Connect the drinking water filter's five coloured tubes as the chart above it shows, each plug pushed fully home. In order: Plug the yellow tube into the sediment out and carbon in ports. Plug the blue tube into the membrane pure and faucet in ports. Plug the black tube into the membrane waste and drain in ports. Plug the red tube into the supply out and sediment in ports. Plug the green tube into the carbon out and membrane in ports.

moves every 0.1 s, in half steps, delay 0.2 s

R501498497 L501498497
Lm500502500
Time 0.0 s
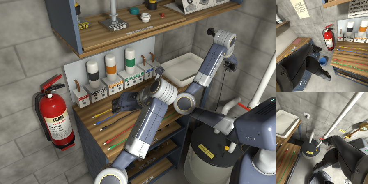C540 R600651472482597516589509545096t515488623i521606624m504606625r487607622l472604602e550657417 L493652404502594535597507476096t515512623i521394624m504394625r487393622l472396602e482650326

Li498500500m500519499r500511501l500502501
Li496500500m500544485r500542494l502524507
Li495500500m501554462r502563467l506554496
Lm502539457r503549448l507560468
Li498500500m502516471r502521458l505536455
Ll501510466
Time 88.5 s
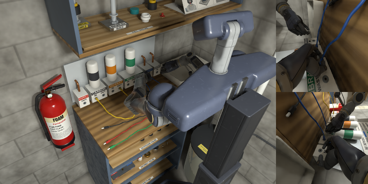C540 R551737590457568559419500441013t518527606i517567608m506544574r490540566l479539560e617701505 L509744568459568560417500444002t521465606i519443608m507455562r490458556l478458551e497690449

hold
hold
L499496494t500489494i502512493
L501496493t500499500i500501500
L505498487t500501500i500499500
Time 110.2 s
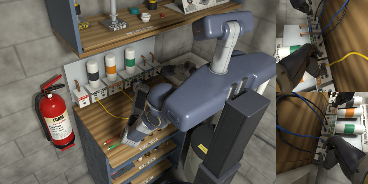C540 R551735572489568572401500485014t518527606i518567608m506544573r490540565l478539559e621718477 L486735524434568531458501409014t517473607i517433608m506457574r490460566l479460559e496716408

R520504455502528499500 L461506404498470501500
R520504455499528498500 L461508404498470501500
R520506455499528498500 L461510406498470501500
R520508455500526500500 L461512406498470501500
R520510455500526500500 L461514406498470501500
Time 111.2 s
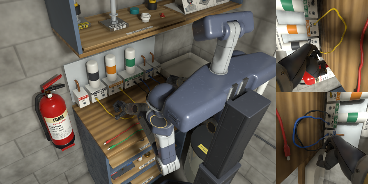C540 R563739547527569568407499537014t518527606i518567608m506544574r490540566l478539559e605720436 L464740471428569489515501401014t517473607i517433608m506457574r490460566l479461560e541720384

R519524459500534500500 L472524420500462500500
R517526464499534498500 L479526431500462500500
R516528471499534498500 L489526444498462501500
R516528476502536499500 L497526458498462501500
R510520483502526499500e437466475 L502520473500472500500
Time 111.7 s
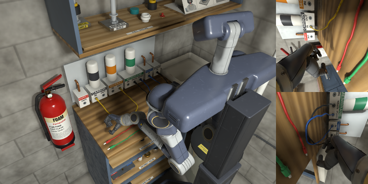C540 R569746536547569555424500565014t518527606i518567608m506544574r490540566l478539559e592712420 L456746448436569465548500412014t517473607i517433608m506457574r490460566l479461560e551717385

R503508492500512500500 L502508488501486502500
hold
hold
hold
hold
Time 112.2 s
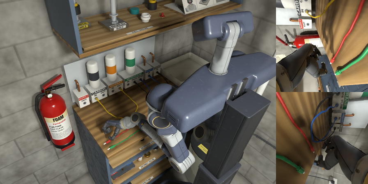C540 R571750533555569547435500576014t518527606i518567608m506544574r490540566l478539559e583708416 L456750443443568454563501422014t517473607i517433608m506457574r490460566l479461560e551717386

R503500501 L500500500
R503502503 L501502502
hold
hold
R503498497
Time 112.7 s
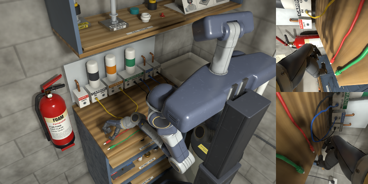C540 R571750534555569547435500576014t518527606i518567608m506544574r490540566l478539559e584708417 L456750444443568454562500422014t517473607i517433608m506457574r490460566l479461560e550717386

hold
R498506496 L503506497e506496504
R491524495 L501522493e511494504
R489536496 L502536490499498498500e508496503
R494540496 L502540495
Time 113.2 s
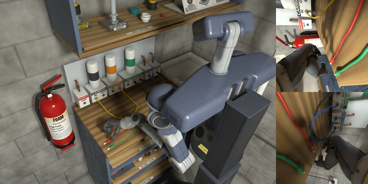C540 R571751533556568547435500576014t518527606i518567608m506544574r490540566l478539559e583707417 L456751443443568455562500422014t517473607i517433608m506457574r490460566l479461560e551716386

R498536496 L500532500
R501530497 L497518503
R502520499 L497512503
L498512501
R504504498 L500512500
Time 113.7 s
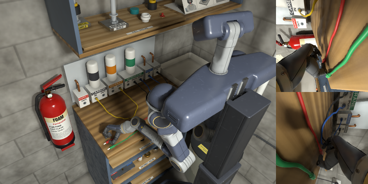C540 R569761533555568547435500576014t518527606i517567608m506544574r490540566l478539559e583708418 L456759443444568454563500422014t517473607i517433608m506457574r490460566l479461560e550717387

Rt500501500i500499500
Lt501499500
R504504498499500498500
hold
hold
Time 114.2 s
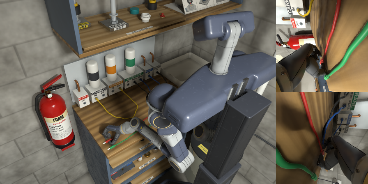C540 R569761533555569548435499576013t517527606i517567608m506544574r490540566l478539559e583708418 L455761443443568454563500423014t516473606i517433608m506457574r490460566l479461560e550717387

Lt502499500
Rt500504500i500495500 Lt501495500i500505500
R502506499
R504508498t500504500 L504504498500500500500i501505500
Ri500500499 L504504498i501505500
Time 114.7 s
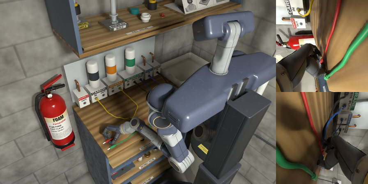C540 R569761533555568548435499576009t517531606i517566608m506544574r490540566l478539559e583708418 L455761443443568454563500422008t517470606i518436608m506457574r490460566l479461560e550717387

R506508498 Li501505500
Rt501501500 Lt501498500i501505500
Rt501501500 Lt500497500i500505500
Rt501502500i500500501 Lt500497500i500505500
Rt501502501 Li500503500
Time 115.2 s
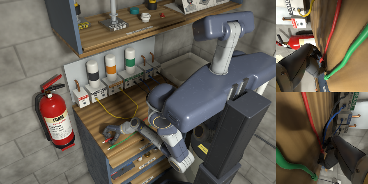C540 R569761533555568548435499576008t517533606i517567607m506544574r490540566l478539559e583708418 L455761443443568454563501422004t517467606i518440608m506457574r490460566l479461560e550717387

Lt501494496i501507496m500500499r500500499l500499499
Lt502486492i503515491m500500497r500500497l501500497
Rt501499501 Lt503480487i505521485m500500497l501500497
Rt501504497i501492497m500500499r500500499l501500499 Lt503481488m500500497r500500497l501499497
Rt502512493i503484492m500500497r500500497l501500497 Lt503480488i504522485m500500497r500500497l501500497
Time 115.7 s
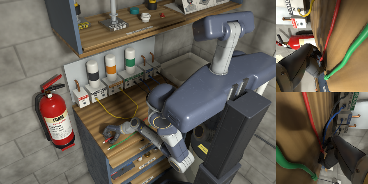C540 R569761533555568548435499576006t517534606i517568608m506544574r490540566l478539559e583708418 L455761443443568454563501422001t517465605i519441608m506457572r490460564l479461557e550717387

Rt503519488i504478487 Lm500500497r500500497l500500498
Rt503515491i504481490m500500497r500500497l501500497 Lm500500497r500500497l500500498
Rm500500497r500500497 Lm500500497r500499497l500500498
Rt502515491m500500497l501501498
Rt502516490i504480489m500500497r500500497l500501498 Lm500500497r500499498l500499498
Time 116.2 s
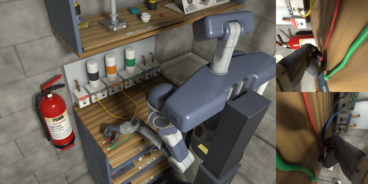C540 R569761533555568548435499576000t519539604i518564607m506544570r490540562l479539556e583708418 L455761444443568454563501422001t518465606i518441608m506457567r490460559l479461554e550717387

Rm500500497l500500498
Rt502516489i504479488m501500497r500501497l500500498
R506508498 Lm500499499r500499499l500499499
Rm500501497r500501498l500501499
hold
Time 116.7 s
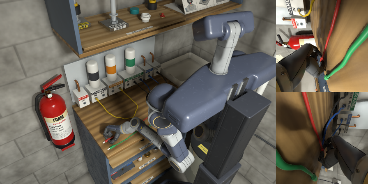C540 R569761533555568548435499576000t519540604i518564607m507544564r490541558l479540552e583708418 L455761444443568454563501422001t518465606i518441608m506456563r490459557l478459551e550717387

Lm500499499r499499499l500499500
Rt502517489r500501499l500501499
Re512506503
Re537520510
Rr499501499e555528517
Re560528522
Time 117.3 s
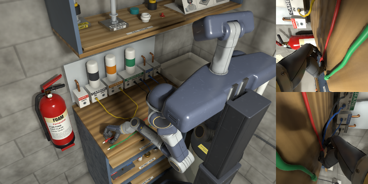C540 R569761533555568548435498576000t519540604i518564607m506545563r490542556l478541551e587710419 L455761444443568454563501422002t518465606i518441608m506455562r490458556l478458551e550717387

Re559526525
Re556524528
Re551520528
Re546516530
Re541514530
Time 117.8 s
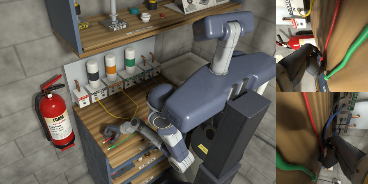C540 R569761533555568549435498576000t519540604i518564607m506545563r489542556l478541551e602716425 L455761444443568454563501422002t518465606i518441608m506455562r490458556l478458551e550717387

Re536510528
Re533508525
Re528508525
Re526506524
Re522504521
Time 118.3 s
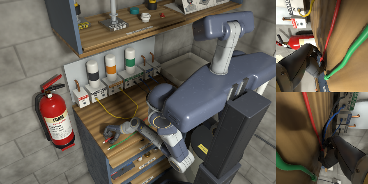C540 R569761533555568549435498576000t519540604i519564607m506545563r489542556l478541551e611719432 L455761444443568454563501422002t518465606i518441608m506455562r490458556l478458551e550717387

Re519504520
Re517504519
R497498499497498497500 L499494503499504498500
R484480503497492497500 L493476514499510498500
R467462505499482498500 L484460522500518500500t502482489i504520485r500499499
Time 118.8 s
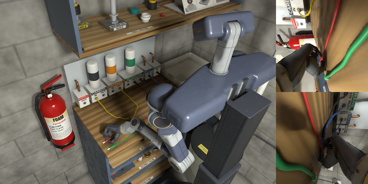C540 R569760533555568548435499576000t519539605i519563608m506545563r489542556l478541551e616720437 L455761444443569455562500422002t518465606i519441608m506455562r490458556l478458551e550717387

R457452506500472500500t501516489i503480488r500501500 L479456527500528500500t501486492i503517488m500500499l500500499
R449454502500468500500t501512492i502484491m500501499r500501499l500501499 L476454530500536500500t501490495i502513491
R444456500500466500500t500508495i501488494m500501498 L477456532501538502500t501491495
R436460499500464500500t500510494i501487493m500500499 L476462534501538502500t502489494i500514490
R433464501500466500500t501513492i500485491 L474466535500538500500t503486493i496514490m500500501
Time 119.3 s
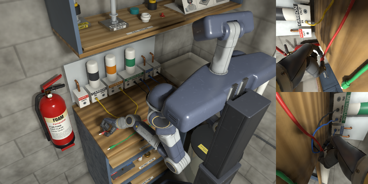C540 R556749535542568560418500557000t519539605i521562608m506546562r490543555l478542550e615721441 L449749453433568471539500408000t517465606i526444608m506455562r490457555l478458550e544719386

R428470499500466500500t502515491i503483490m500500501l501500501 L473468538500538500500t504484491i498516488
R424472496500466500500t502517488i504481488 L473472538500538500500t505481489i504519486l501500501
R421474493500466500500t503519487i505480487 L473476538502538499500t504478486i505520484
R418478492499466503500 L472480541502538499500
R416482493499466503500t502520487i504479487l500499500 L472482541500538500500
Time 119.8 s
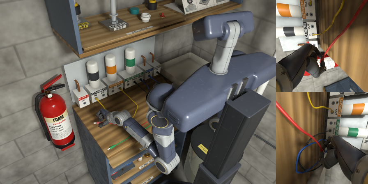C540 R532740536518568571403501524000t519539605i518562608m506546562r490543555l478543551e612722453 L440740466427568500501500400002t518466607i518443608m506455563r490457555l478458551e531722388

R414486492500464500500 L472484541500538500500
R413490490500464500500 L472488541502538499500
R413492490501466502500 L472492541502538499500
R413494490499466503500 L473496538500538500500
R413498490498466501500 L473498538500538500500
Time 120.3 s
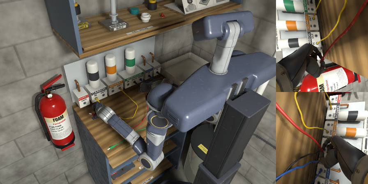C540 R509738534496568573400501495000t517539605i519562609m506546562r490543555l478542551e604721469 L433738477431568523469500405002t518466607i518443608m506455563r490457555l478458551e513722393

R415500491500466500500i504479485 L475502539500538500500e419478509
R416506488501464502500 L475504539500538500500
R417510490499464503500 L474508535502538499500
R420512491498466501500 L477512534502538499500
R424516491498466501500 L479514531500538500500t502480488i505518487
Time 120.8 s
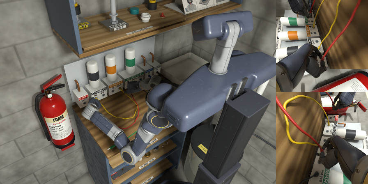C540 R484739531473568568407501462000t516539605i518562609m506546562r490543555l478542551e594713486 L425739489443568546437500423002t518466607i518443608m506455563r490457555l478458551e492715397

R431520491499466503500 L479518531500536500500t501484491i503515490m500500499
R440518493501472502500 L481518528500528500500t500489494i502511493r500499499l500500499
R455516496 L487516521500516500500t500490495i502510494
R472510497498494501500 L495510513
R492504497 Lm500500501r500500501l500500501
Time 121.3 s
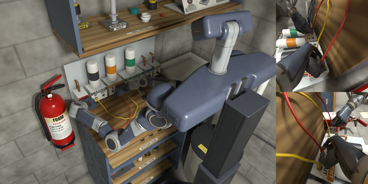C540 R463744529457568559420501440000t516538606i518562609m506546562r490543555l478542551e581702496 L420745498459569560417500444003t518466607i518443608m506455562r490456555l478458550e476705406

R502498499501500502500t504518487i505480486
Rt503514491i503484490m500500499l500501500
Rt502510494i502488493r500501499l500501499
Rt501508495i499490494
Rr500500501l501500500
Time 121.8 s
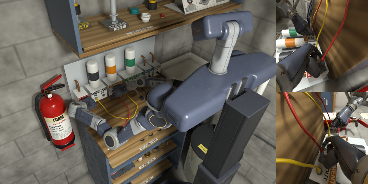C540 R463744529456568558420500440000t518538606i523561609m506546562r490544555l477542550e579701497 L420745498459569560418500443003t518466607i518443608m506455563r490456556l477458551e476704406

Rm500500501
hold
hold
hold
R504498498
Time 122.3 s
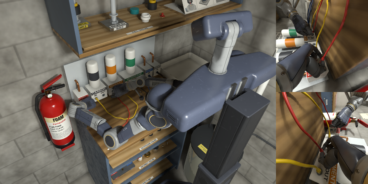C540 R462745529456568558420500440001t517537606i518561608m506546562r490544556l478542550e579701497 L420745498459569560418500443003t518466607i518443608m506455563r490456556l477458551e476704406

hold
hold
hold
hold
hold
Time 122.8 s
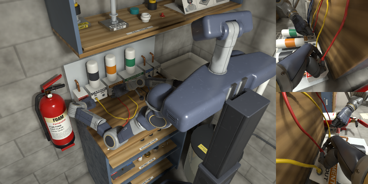C540 R463745529456568558420500440001t517537606i518560608m506546562r490544556l478542550e579701497 L420745498459569560418500443003t518466607i518443608m506455563r490456556l477458551e476704406

hold
Rt502510494i502492495
hold
hold
hold
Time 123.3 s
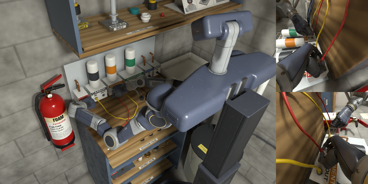C540 R463745529456568558420500440001t518537606i519561608m506546562r490544556l478542550e579701497 L420745498459569560418500443003t518466607i518443608m506455563r490456556l477458551e476704406

hold
hold
hold
hold
hold
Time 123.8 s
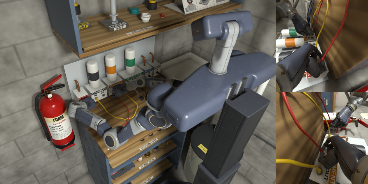C540 R463745529456568558420500440001t518537606i519561608m506546562r490544556l478542550e579701497 L420745498459569560418500443003t518466607i518443608m506455563r490456556l477458551e476704406

R504502500 L503498503
R504506505t501509495i501493497 L502498506t500492495i502509494l501500500
R502504506t500508495 L499496507t500493496i502508495
R499498507t500508496i500494498 L497496508
R497496508t500507496 L497498508t499494497i501507496
R497496508i500495497 L497498508
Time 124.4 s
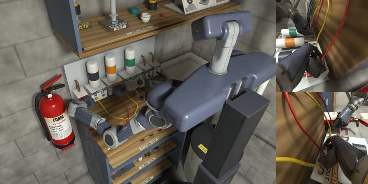C540 R462746531456568558420500440001t517537606i518561608m506546562r490544556l478542550e578701497 L419745500459569560418500443003t518466606i519443608m506455563r490456556l478458551e475703408

R496492506 L497492508i501506496
R496486506t501507496i501494497 L497486508t500495498
R496484506t501508496i502493497l500499501 L493488509t500493497i502508495
R498486505t501509495i502492496 L493494509t500492496i501509495
R496490506t500511494i501491496 Lt500491496i501510495
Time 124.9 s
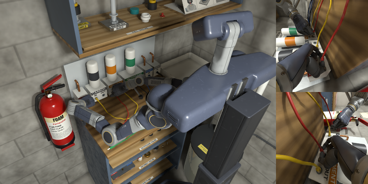C540 R461744532456568558420500440001t518537605i518561608m506546562r490544556l478542550e576699498 L418743502459569560418500443003t518466606i519442607m506455563r490456556l478458551e473701410

R497492508t500512493i501490495 Lt500489495i502511494
R498494505t501513493i502489495 Lt500488494i502512493
R499496503 Lt500487493i502512492
hold
Rt500513492
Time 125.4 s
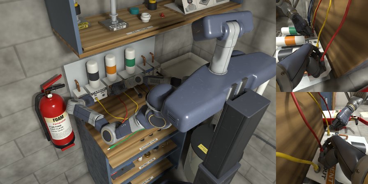C540 R460743533456568558420500440001t519538605i519561608m506546562r490543556l478542551e576698498 L417743503459569560418500443002t518466606i523443608m506455563r490456556l478458551e473700411

L503498503500502500500t501488494i496510493
Rt500510495i501491496 L505500502t501491496
R502498499t500503499i500497499 L506498499t500497499i498504498
R504498494t500499500i500501500 L507498497t501501500i504500500
R509504485t500498500i500502500 L514504487t500503500i504499500
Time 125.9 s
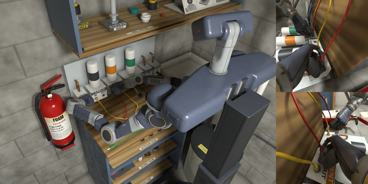C540 R460743533456568558420500440001t519537606i520561608m506546562r490543556l478542551e576698498 L417743503459568560417500444002t517466606i523443608m506455563r490456556l478458551e473700411

R512508477 L521506478t500503500i502498499
R512504482 L516502482i501499499
R507498491i500499500 Li498497500m500501503r500502502l500501502
Ri500499500 Lt500499500i495497501m500502507r500501503
Li494497501m500502507r500502506l501502505
